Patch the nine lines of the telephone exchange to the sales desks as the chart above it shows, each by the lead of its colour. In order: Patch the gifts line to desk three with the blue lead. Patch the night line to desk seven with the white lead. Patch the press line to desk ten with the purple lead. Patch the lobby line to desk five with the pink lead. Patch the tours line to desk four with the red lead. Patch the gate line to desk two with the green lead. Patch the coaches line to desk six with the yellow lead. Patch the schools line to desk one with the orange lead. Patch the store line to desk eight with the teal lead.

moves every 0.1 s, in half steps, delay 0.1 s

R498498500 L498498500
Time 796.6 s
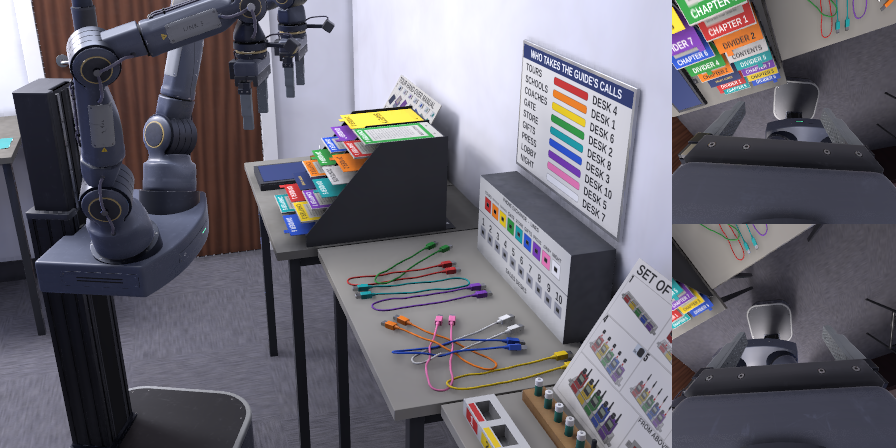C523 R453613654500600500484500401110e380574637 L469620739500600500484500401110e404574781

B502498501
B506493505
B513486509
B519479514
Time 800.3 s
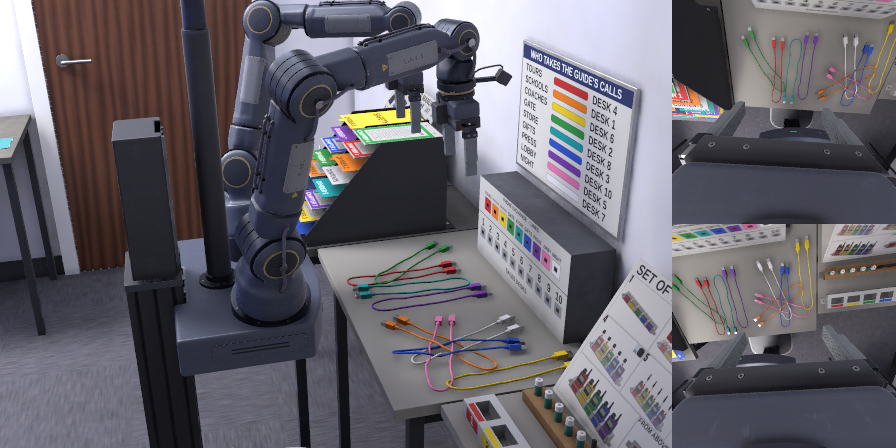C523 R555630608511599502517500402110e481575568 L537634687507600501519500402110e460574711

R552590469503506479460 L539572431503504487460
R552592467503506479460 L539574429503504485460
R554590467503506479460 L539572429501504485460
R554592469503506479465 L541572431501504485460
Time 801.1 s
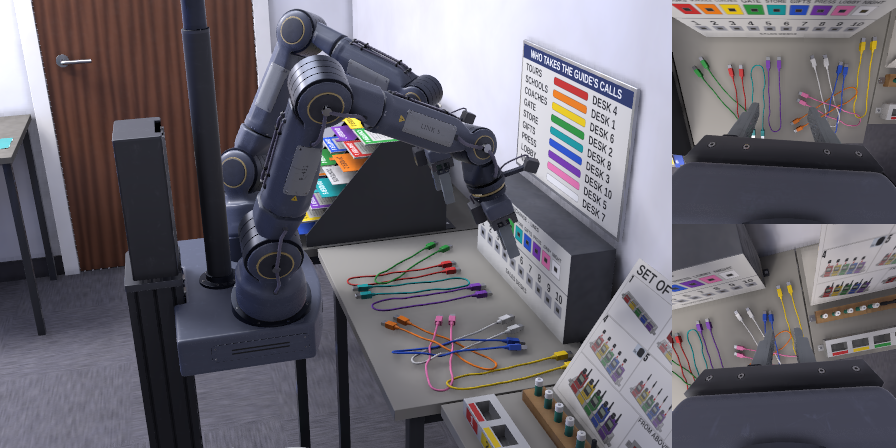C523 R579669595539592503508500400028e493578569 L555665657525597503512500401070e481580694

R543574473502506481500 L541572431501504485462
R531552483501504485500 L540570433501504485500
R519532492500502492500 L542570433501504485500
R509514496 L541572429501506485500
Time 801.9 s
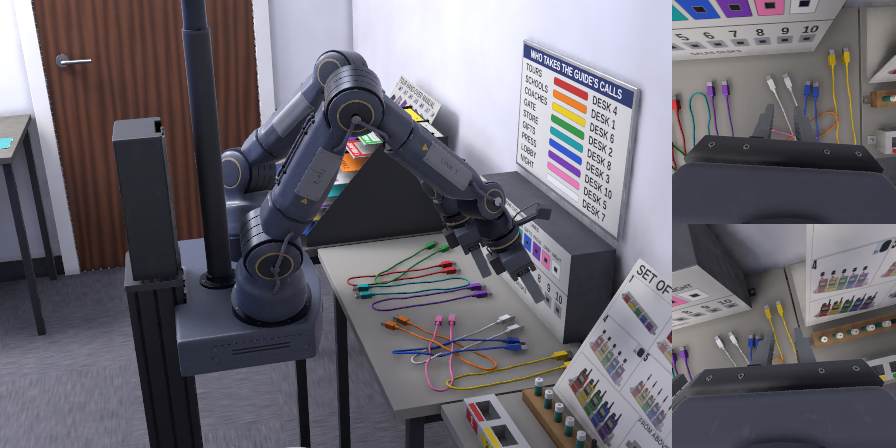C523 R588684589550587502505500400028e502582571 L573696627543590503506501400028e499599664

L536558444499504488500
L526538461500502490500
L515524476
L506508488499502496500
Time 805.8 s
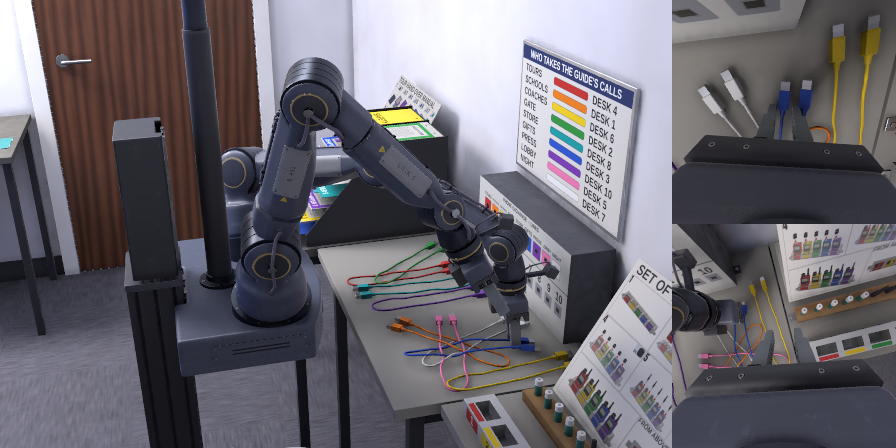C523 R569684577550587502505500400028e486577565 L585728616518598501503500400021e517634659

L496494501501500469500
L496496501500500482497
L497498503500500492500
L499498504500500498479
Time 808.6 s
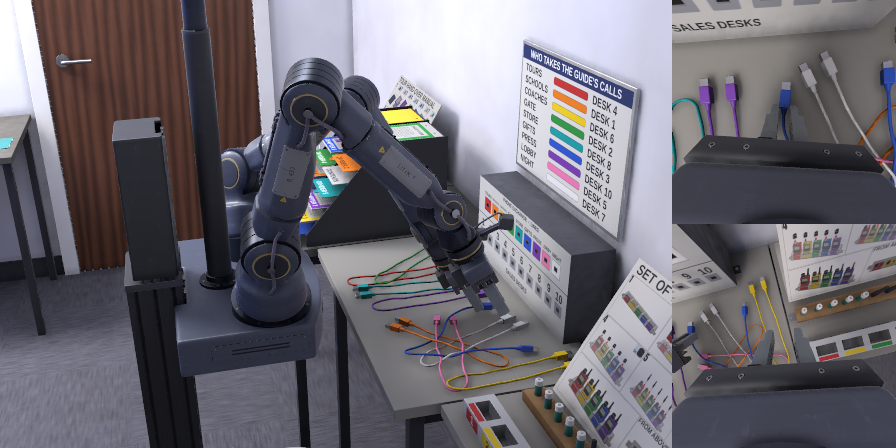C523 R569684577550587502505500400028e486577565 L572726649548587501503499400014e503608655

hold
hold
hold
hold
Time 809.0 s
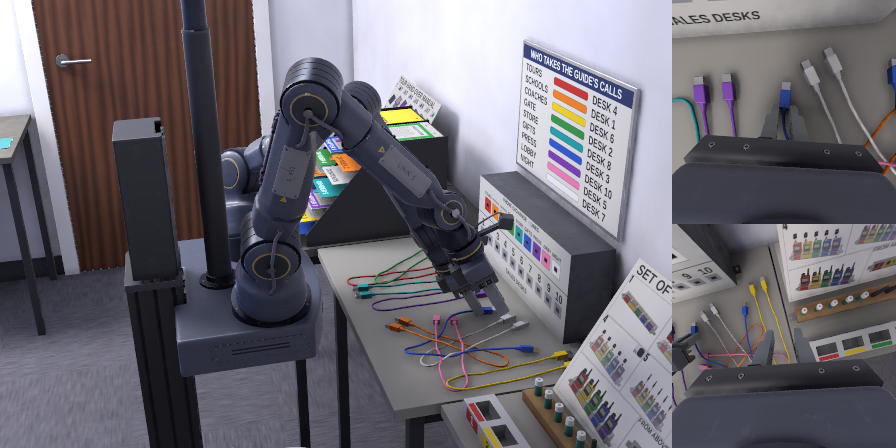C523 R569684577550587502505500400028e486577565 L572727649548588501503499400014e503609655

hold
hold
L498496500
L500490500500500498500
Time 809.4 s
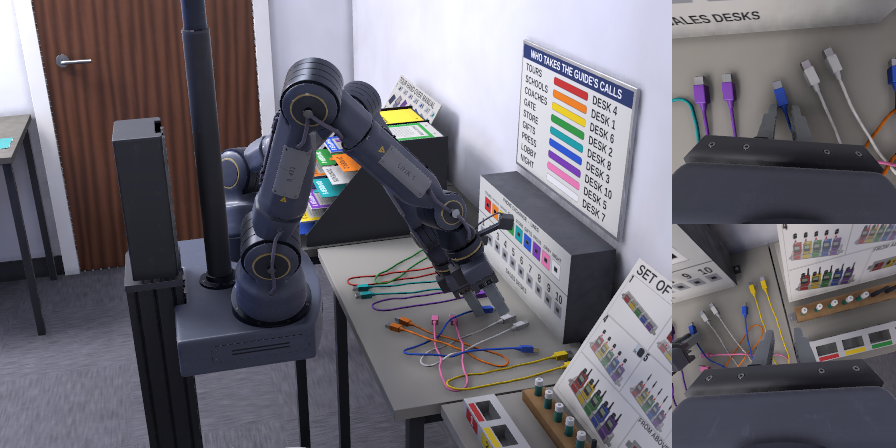C523 R569684577550587502505500400028e486577565 L572727649548588501503499400020e503609655

L502484501501500498508
L504480501501500498500
L506480499500502498500
L502486501500502498500
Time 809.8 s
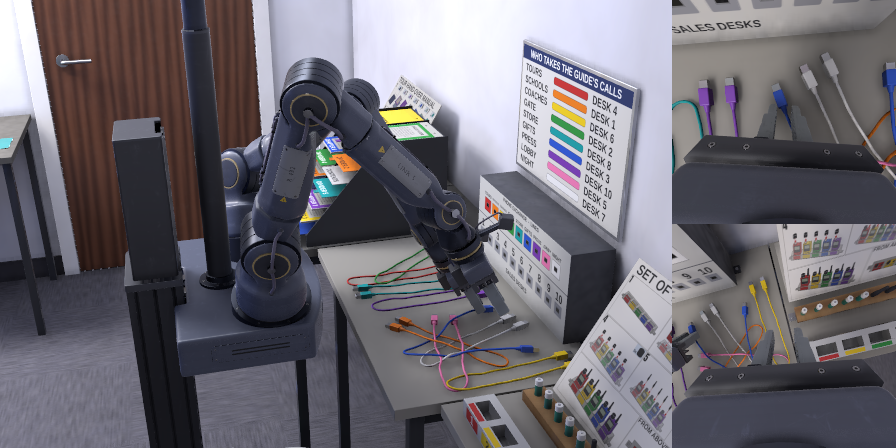C523 R569684577550587502505500400028e486577565 L573724649549587502503500400020e502607656

L500494502
hold
L498500500
hold
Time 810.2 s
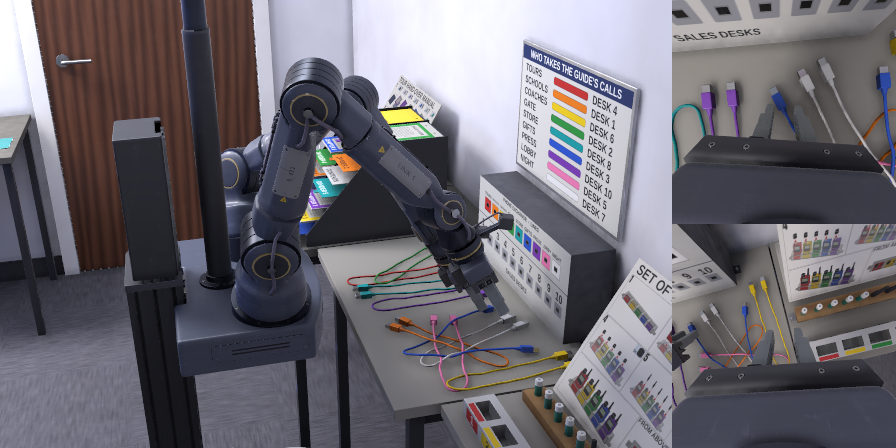C523 R569684577550587502505500400028e486577565 L573723649550587501502500400028e502606656

hold
hold
hold
L499492502500494502500
L500488502499484504500
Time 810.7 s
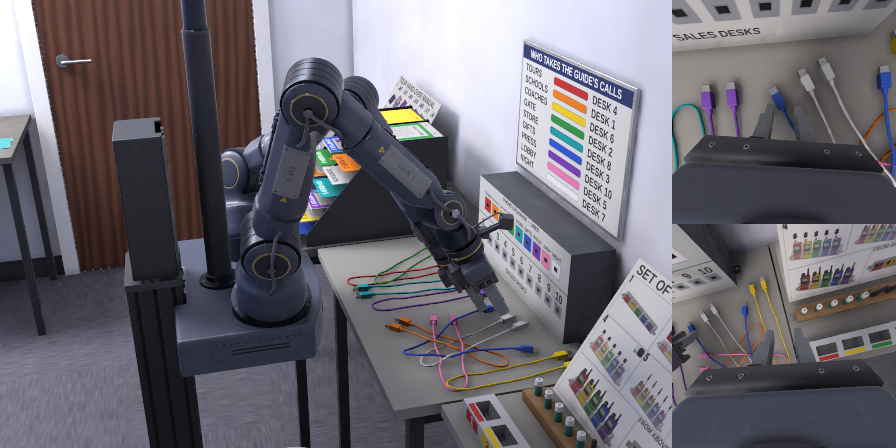C523 R569684577550587502505500400028e486577565 L573723649549587502504500400028e502606657

L503488503497472507500
L503492505498460511500
L505496505497452515500
L506502507493448516500e528526524
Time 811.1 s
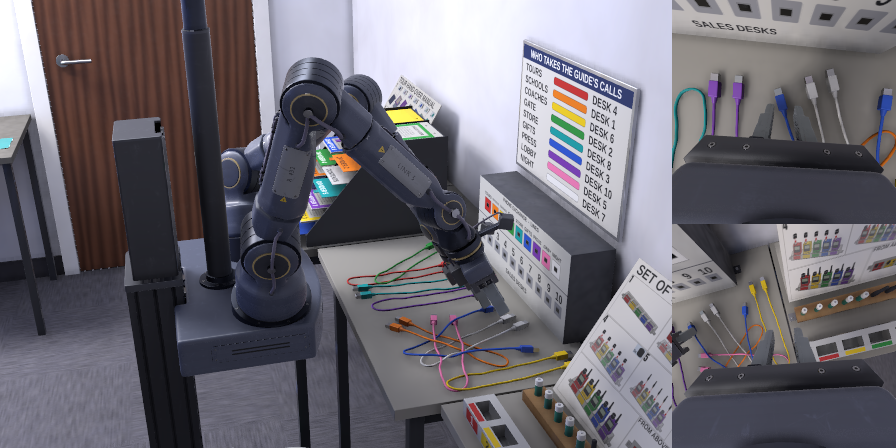C523 R569684577550587502505500400028e486577565 L574721649541590513531500405028e505607661

L508512506493454514500e528532516
L508522506496468509500e526536504
L507526504497484505500
L505524505498494500472
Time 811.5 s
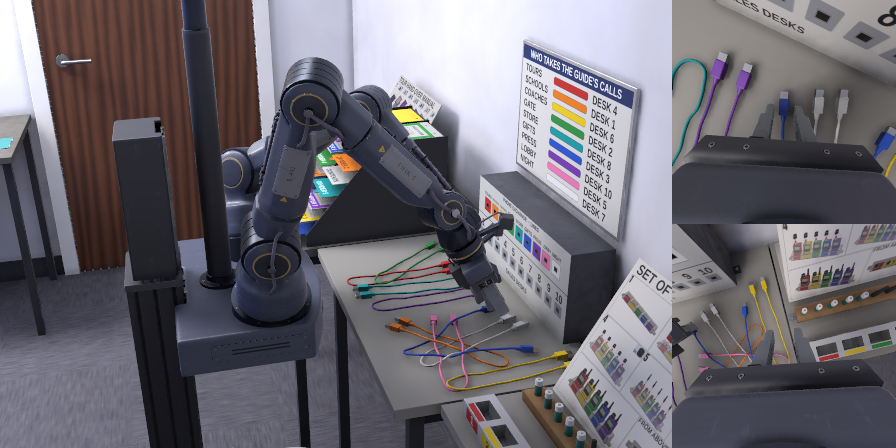C523 R569684577550587502505500400028e486577565 L576726650529594519553500415028e510614663

hold
L499502502
hold
hold
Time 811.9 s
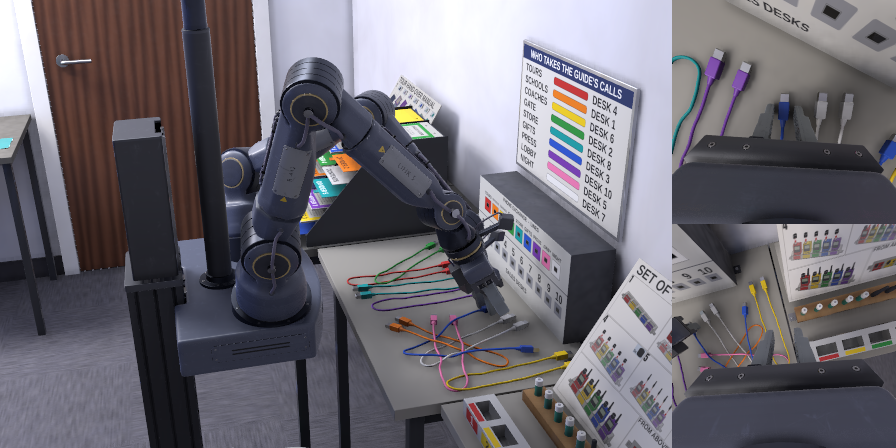C523 R569684577550587502505500400028e486577565 L577727651530594519554500416018e511615663

hold
hold
hold
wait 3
R500504510 L496486499
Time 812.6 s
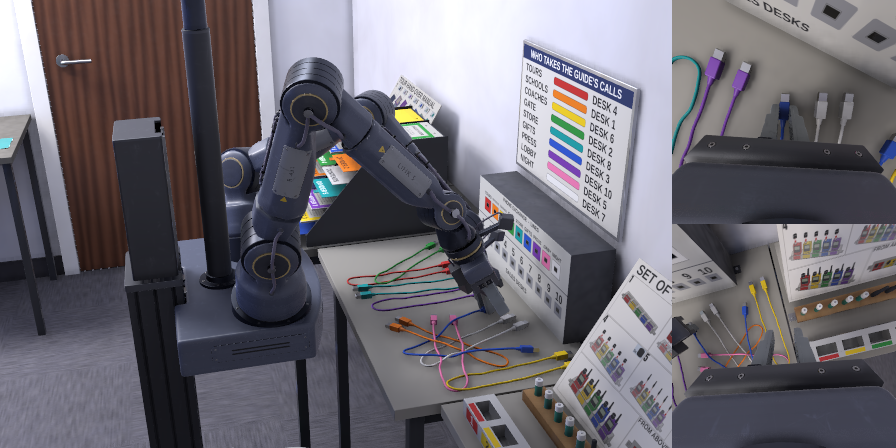C523 R569684577550587502505500400028e486577565 L577727651530594519554500416014e511615663

R503512520 L491470496
R509524537500496500500 L484442493
R512534553 L477426497500504500500
R517544566500496500500 L466426522500516500500
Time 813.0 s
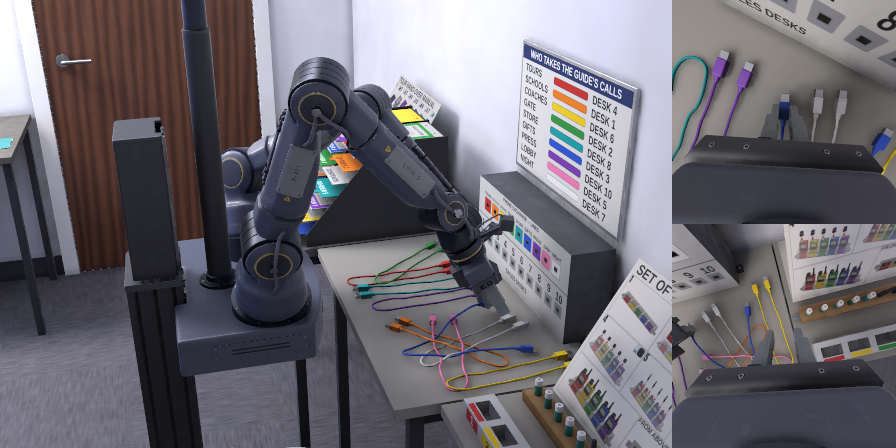C523 R571688582550587503506500400028e493578570 L575719650530594518553499415014e506607665

R520550575500494498500 L455440552502530500500
R521554579500494498500 L451456571500538500500
R521554581500494500500 L453470573500540502500
R518548570500496500500 L465482553500530502500
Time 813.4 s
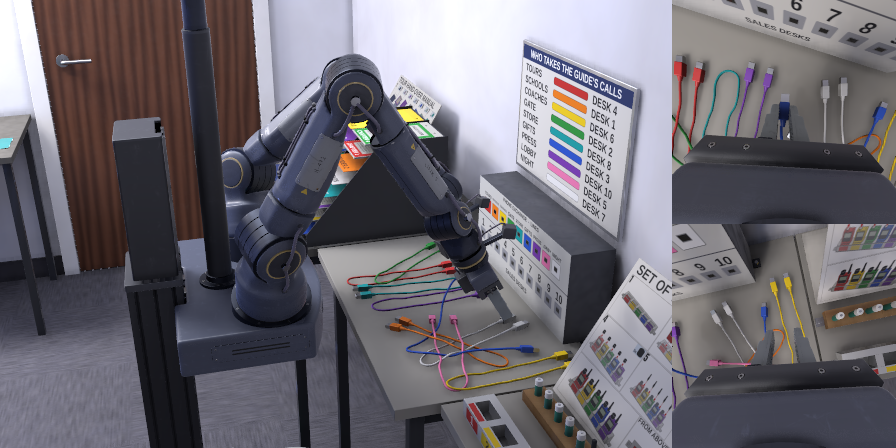C523 R575699598550587505510500400028e507582592 L566708660534594511533499406014e498593679

R516542558500496500500 L477488532500518500500
R510528541500496498500 L487494515500508500500
R505516523
R501506512
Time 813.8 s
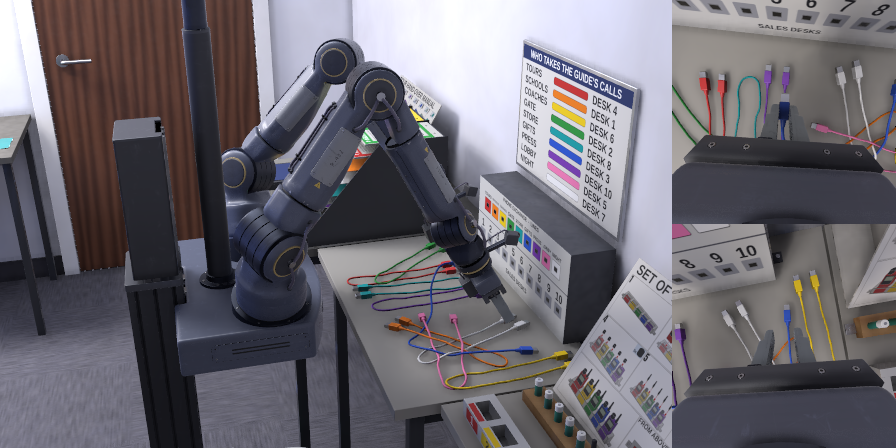C523 R579707609550587506513500401028e512587607 L562706667534594507521500402014e496590684

hold
hold
hold
hold
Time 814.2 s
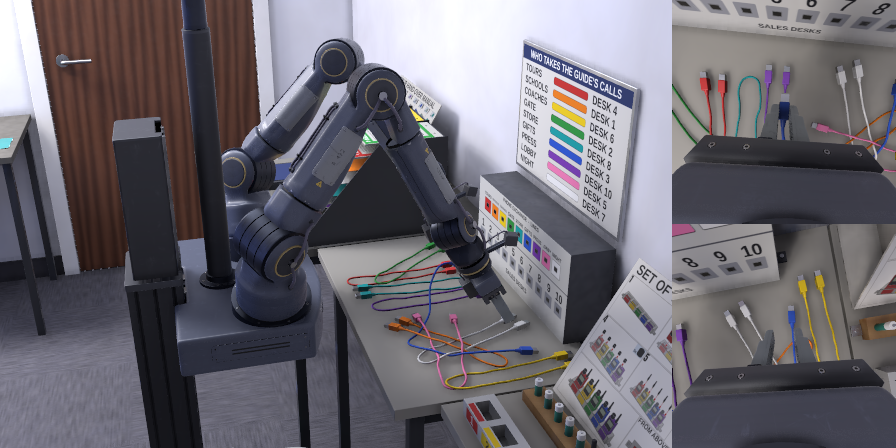C523 R579708610550586506513500401028e512588607 L562706667534594507522500402014e496590684

hold
hold
L498498499
hold
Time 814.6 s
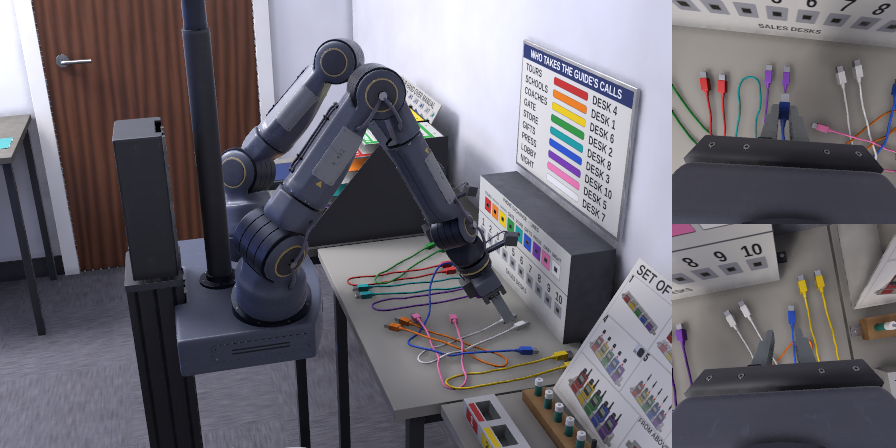C523 R579708610550586506513500401028e512588607 L562706667534594507522500402014e496590684

hold
hold
hold
R504508499500500502500
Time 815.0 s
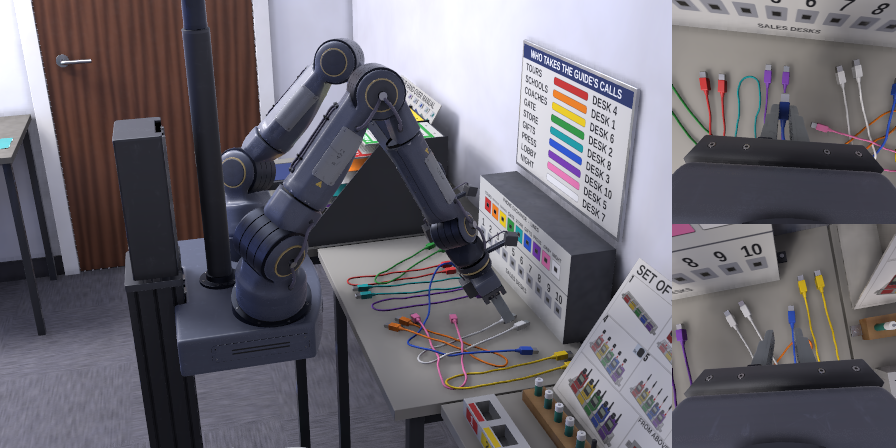C523 R579708610550586506513500401028e512588607 L562706666534594507522500402014e496590684

R511522495499500506500
R524542490498500511500
R534558488499502513500
R536564487498502511500
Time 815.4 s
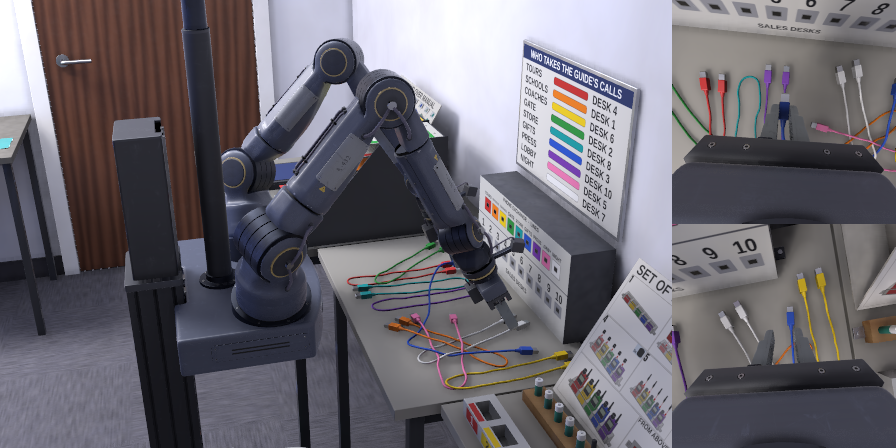C523 R583714609545589506513500401028e522594598 L562706666534594507522500402014e496590684

R531562491498500509500
R520546497499500506500
R508528500
R502514501
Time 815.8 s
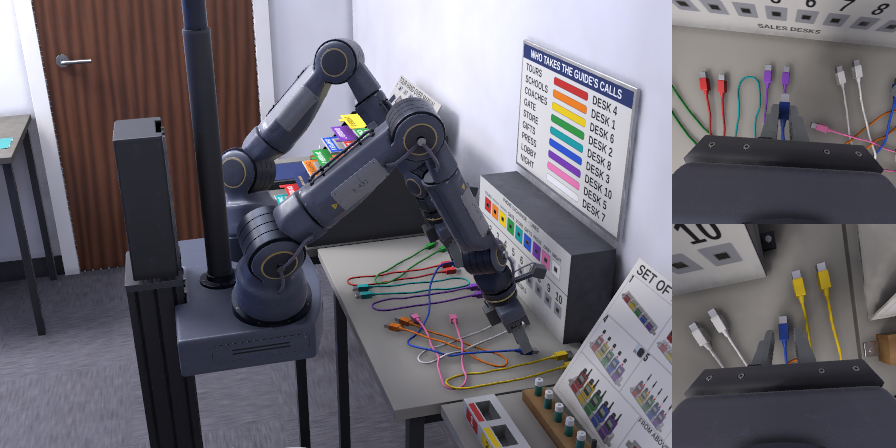C523 R589726607540592505512500401028e530603593 L562706666534594507522500402014e496590684

hold
hold
R498498500500500500472
hold
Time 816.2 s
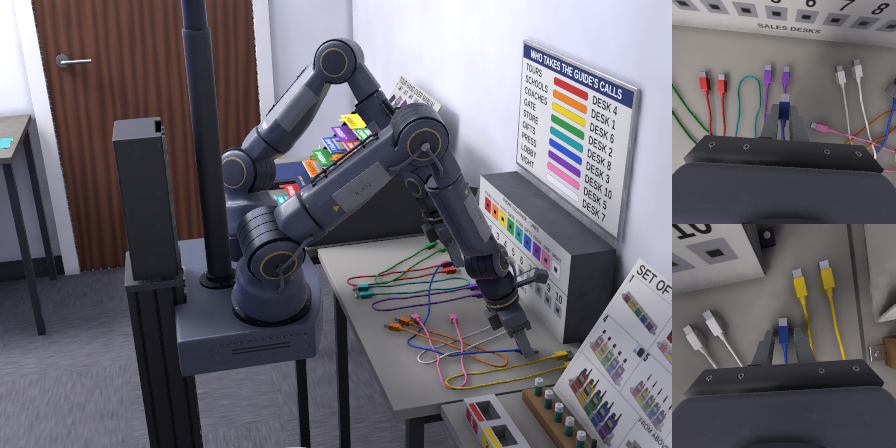C523 R589727607540592505512500401028e531604594 L562706666534594507522500402014e496590684

hold
hold
hold
hold
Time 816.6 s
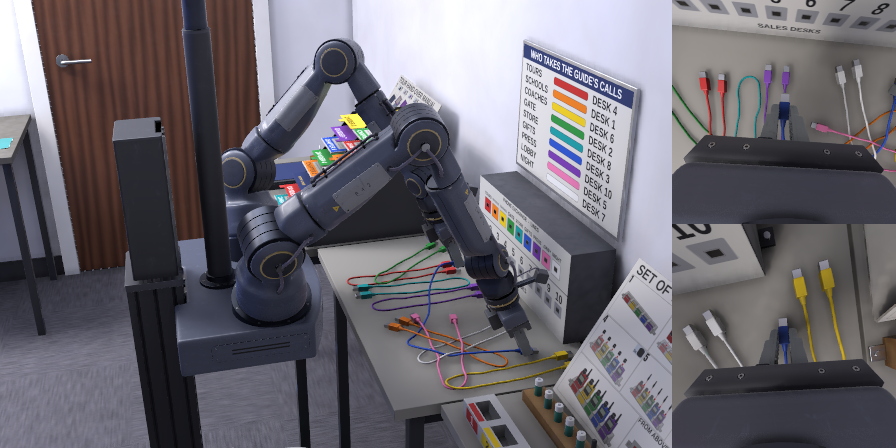C523 R589727607539592505512500401014e531604594 L562706666534594507522500402014e496590684

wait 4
R494484499e493492489 L502500510
R488468501e483478481 L509502521501500498500
R480440501e468460467 L517504539501500494500
R477420507500500498500e456448459 L526506558502500491500
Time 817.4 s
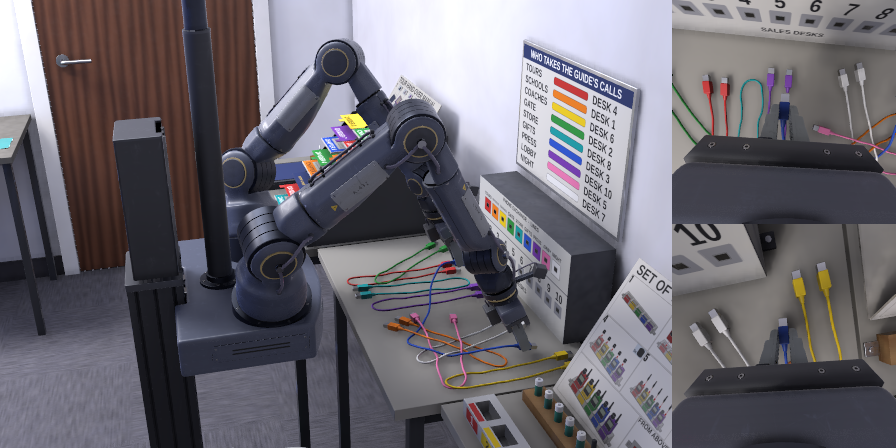C523 R587721607540592505512500401014e527599590 L564706670536593508522500402014e497591685

R482420539500498498500e459454483 L532506575502498489500
R491434574501496496500e469468517 L536508584503498487500
R497442599501494496500 L540510591503498487500
R498448607501494494500 L541510587504500489500
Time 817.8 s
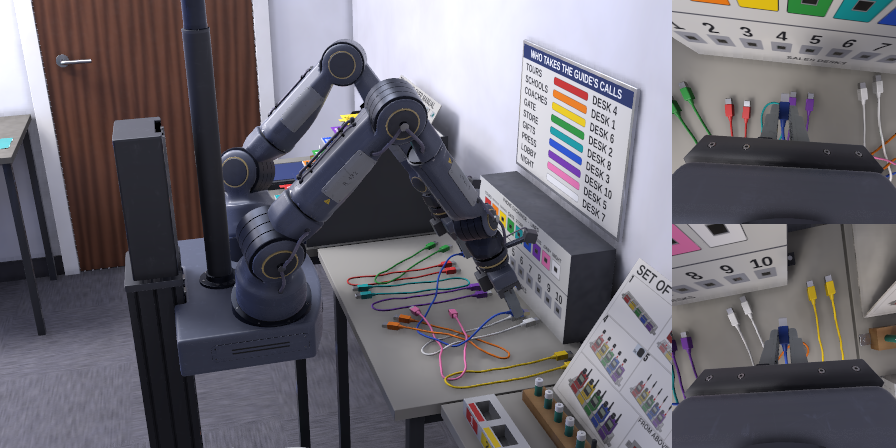C523 R585706620542591506514500401014e519591591 L572709688543590510523500403014e500593690

R500450607501494494500 L539514571502500491500
R500452607501494494500 L535518551502500491500
R500452605501494496500 L529514528
R502452604501494494500 L521508511
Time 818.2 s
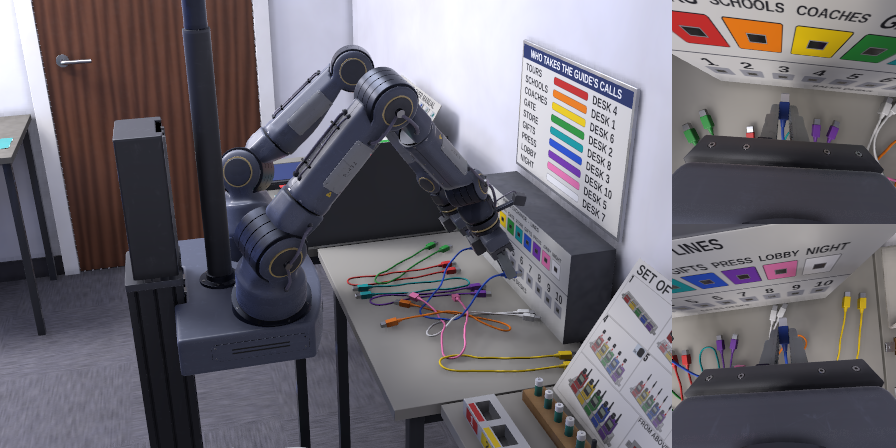C523 R586696643545589508519500402014e516589601 L580712699548587511523500403014e504598695

R506462595501496494500 L511502504
R509474582501496496500
R518490549
R523502519
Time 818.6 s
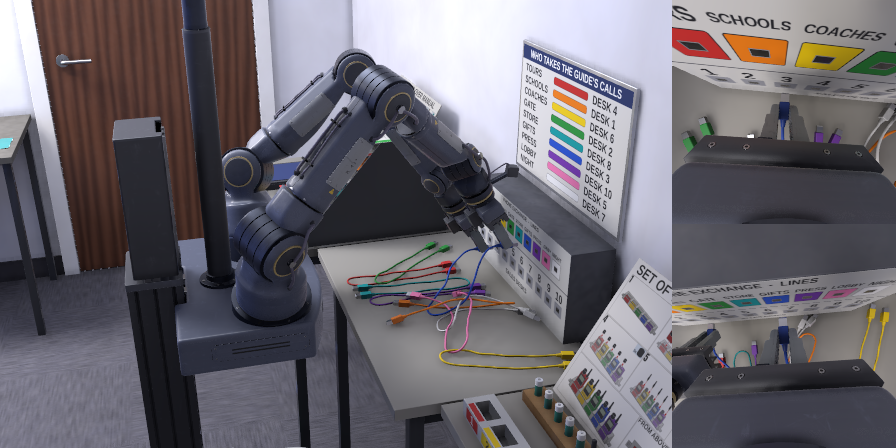C523 R588690660548587510521499402014e516591609 L582713700548587511523500403014e505599696

R517506502
hold
hold
hold
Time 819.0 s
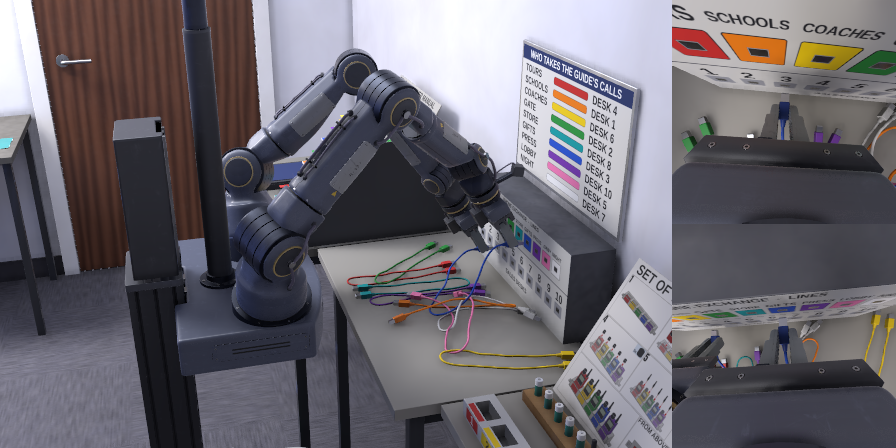C523 R591691660548587510521500402014e518593610 L581713700548587511523500403014e505599696

hold
hold
R497498497
hold
hold
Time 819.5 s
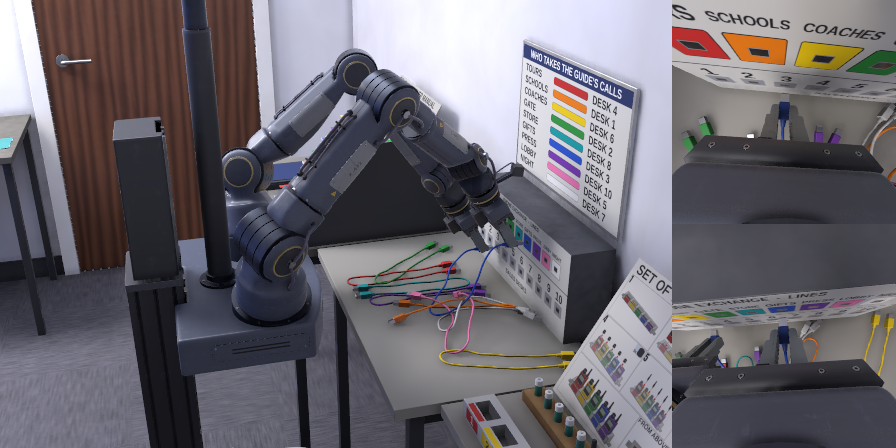C523 R590691660548587510521500402014e518593610 L581713700548587511523500403014e505599696

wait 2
R504500501502500500500 L502498501
R509500502 L509500504
R513502503 L514502505500502502500
R513502503 L513502503
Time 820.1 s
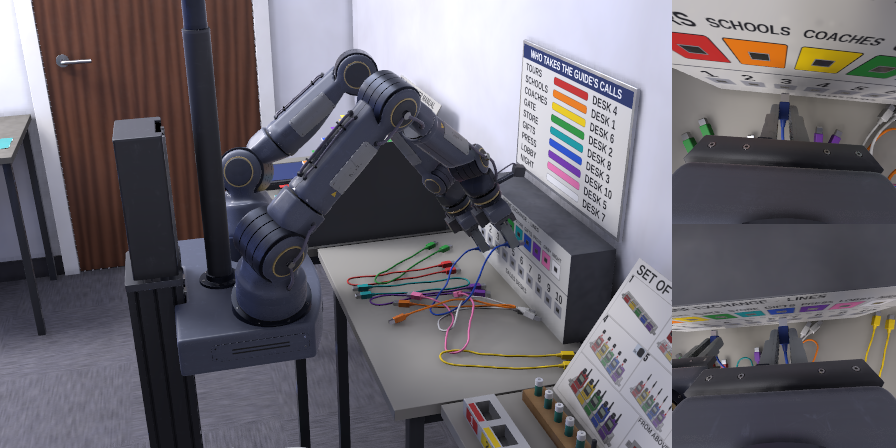C523 R592691660548587511521500402014e519594610 L583713700548587511523500403014e506601698

R511502504 L511500504
R509500502 L511500502
R504500501
hold
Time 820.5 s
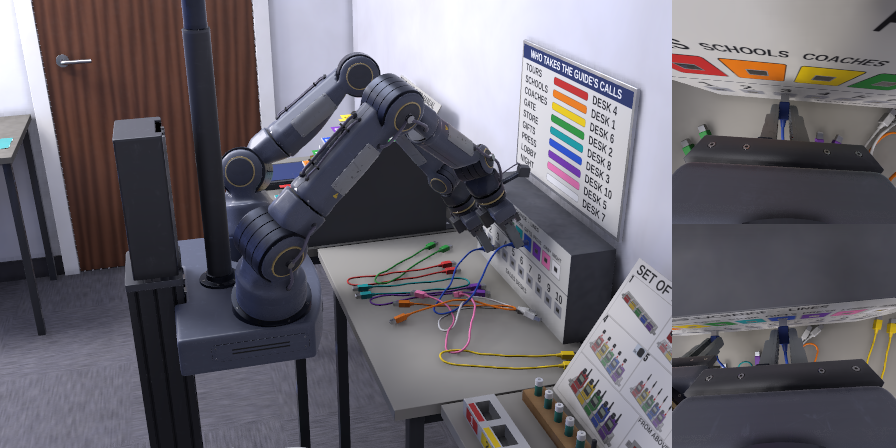C523 R594692661548587511521500402014e520595610 L585713701547587511522500402014e507602700

hold
R509500502501500498500 L506500501
R517500502 L511500502500500498500
R524500505501500496500 L517500502
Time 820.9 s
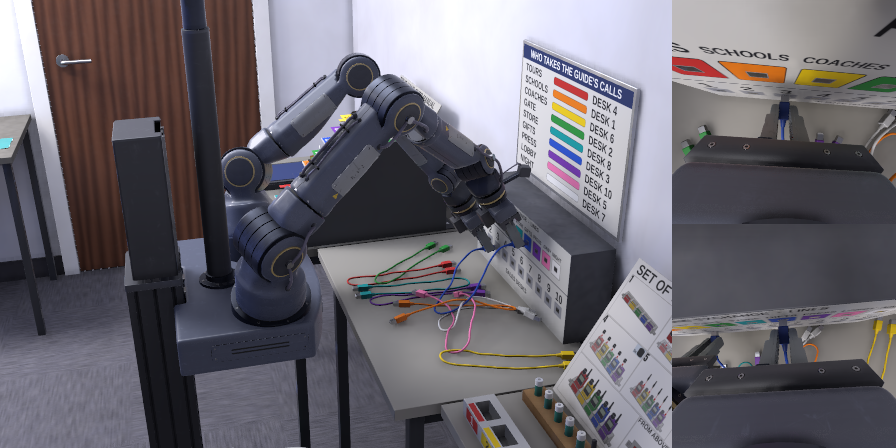C523 R595692661548587511521501402014e521596610 L586713701547587511522500402014e507603700

R524500505 L517500504501500498500
R523500503 L522500505501500496500
L522500505
L517500502
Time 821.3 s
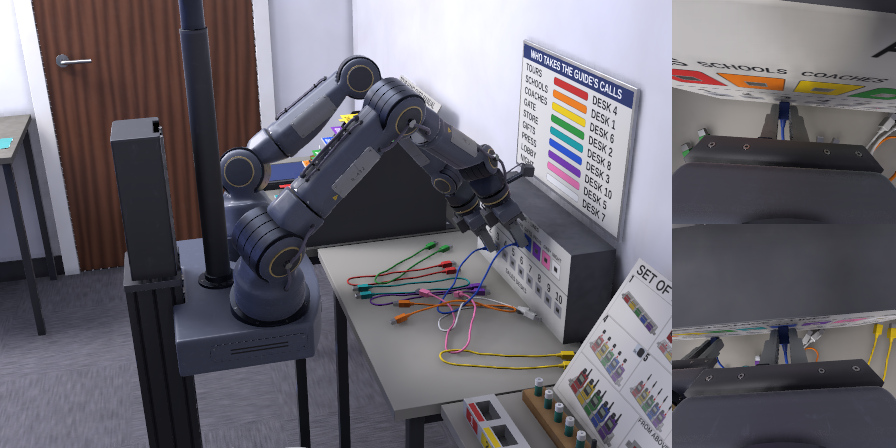C523 R597692662548587511521500402014e522597611 L588713701548587511522500403014e508604701

hold
R515500503
hold
hold
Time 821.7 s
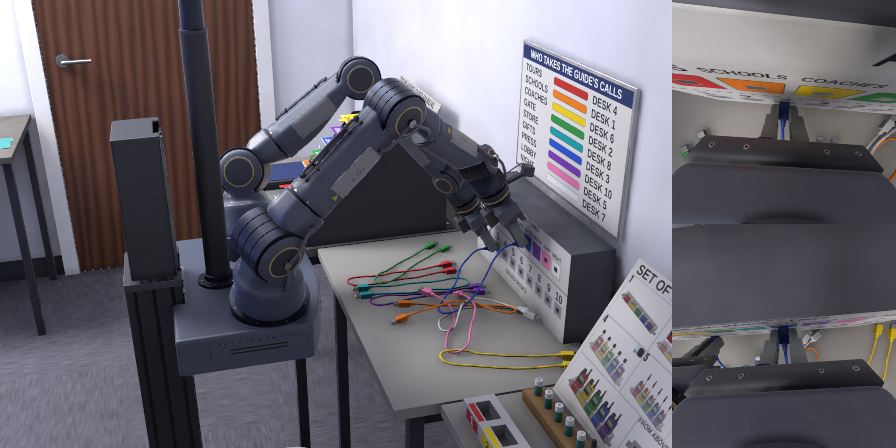C523 R597692662548587511521500402014e522597611 L588713701548587511522500403014e508604701

R506498501 L506498501
R498498500 L498498500
R496498499 L496498499
R498498499500500498514 L498498499501500498514
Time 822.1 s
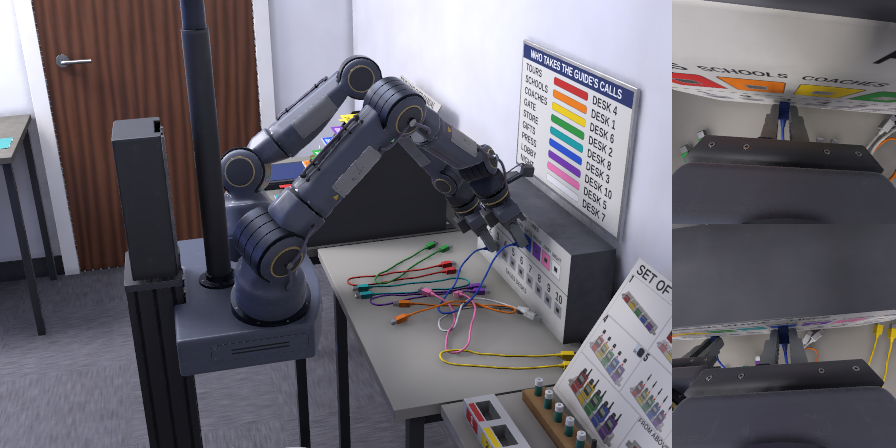C523 R597692662549586511521500402014e521596611 L588713701549587511522500402014e508603700

hold
hold
hold
hold
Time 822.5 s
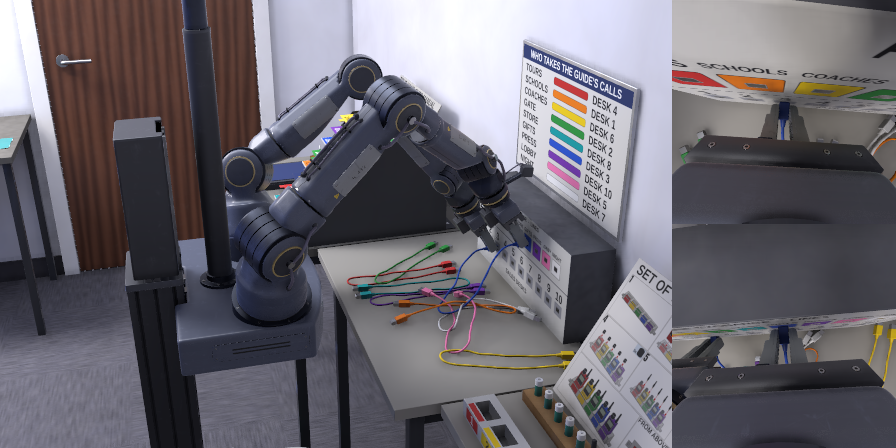C523 R597692662549586511521500402016e521596611 L588713701549586512522500402022e508603698

hold
hold
hold
R492490500 L491488498e493494514
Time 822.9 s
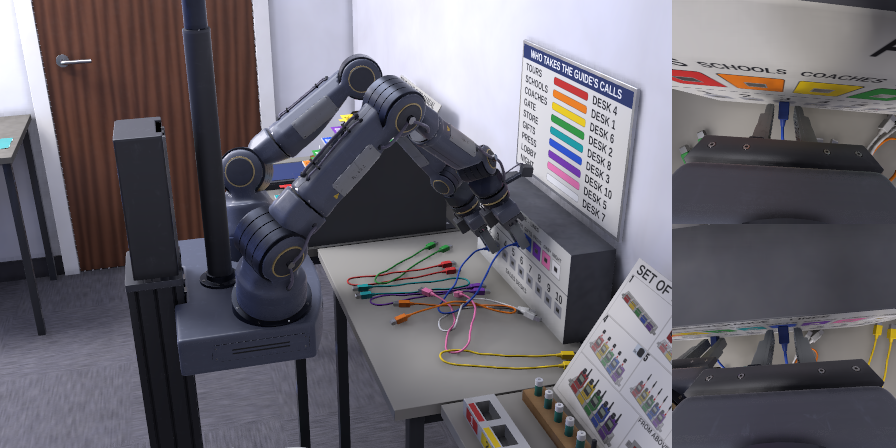C523 R597692662550586511521500402028e521596611 L588713701549586512522500402028e507603698

R485478497500498500500 L483472496e483482514
R469462491500496500500 L470448493e465462510
R455456482500490502500 L455432492e450446507
R435482470498472509500e488474429 L438436498e443444511
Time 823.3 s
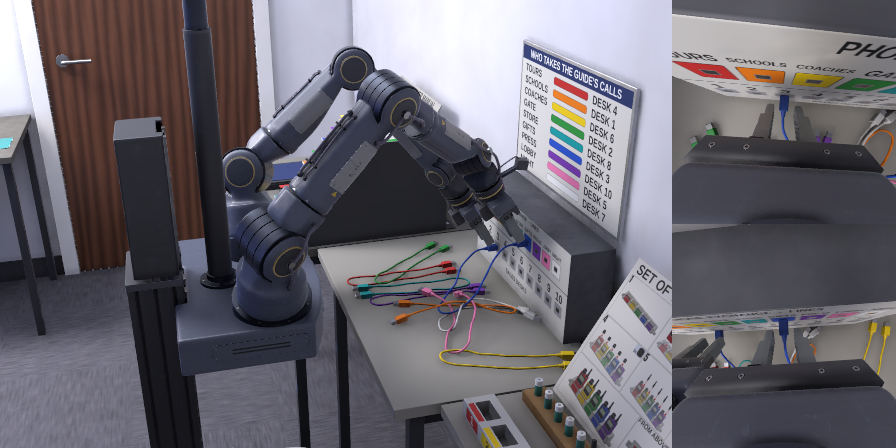C523 R591685660549586513525500403028e516590606 L582704700550586512522500402028e500595700

R422514457495454514492 L429448504499500502500e439448512
R418538449493446514500 L441468503e453464511
R419546451493446512500 L464482502e473480508
R419554451491446512500 L482492502e489492505
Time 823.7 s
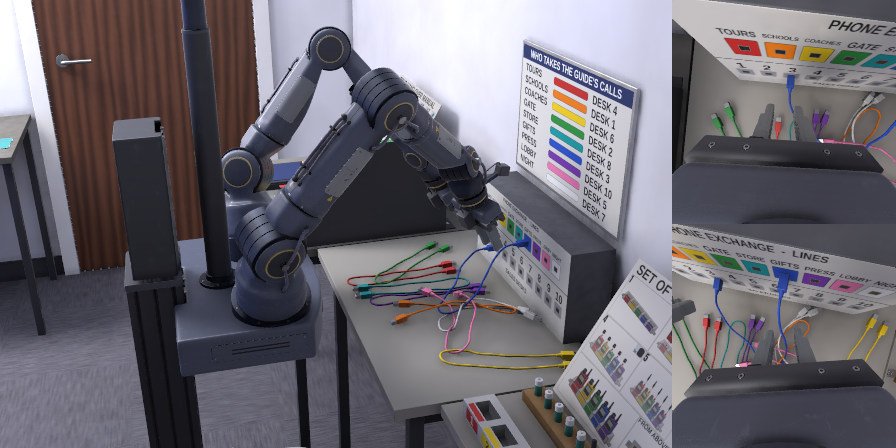C523 R574691650534591523558500418020e516589589 L570696701549587511522500402028e490586702

R419552453491448512500
R418554449488448511500
R420552449488448509500
R428546455489454507500
